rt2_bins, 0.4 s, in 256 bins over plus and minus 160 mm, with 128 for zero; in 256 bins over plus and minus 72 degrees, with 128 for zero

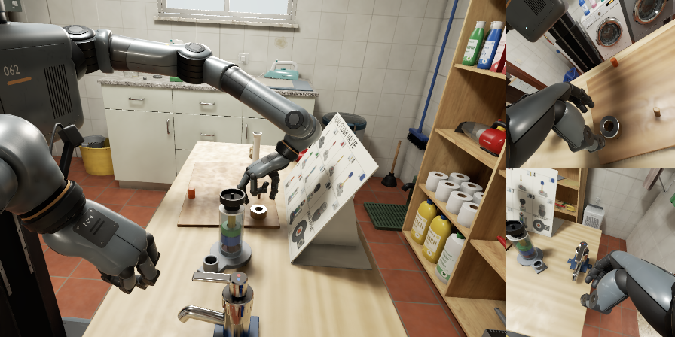R 410 -279 190, -16 36 -92, 97 -12 -21, 22, tips 17 28 124, 25 66 125, 6 66 125, -13 40 67. L 578 146 83, 0 0 -100, 95 31 0, 58, tips 17 -10 124, 27 -84 125, 6 -84 125, -13 -40 67. Base. Camera 601 -622 520, -5 91 -42, 100 8 5

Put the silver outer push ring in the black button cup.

0 128 128 128 128 128 128 197 128 128 128 128 128 128 128 128 128 128 128 128 130 135 116 128 128 144 100 128 128 128 128 128 128 128 128 128 128 128 128 128 128 128
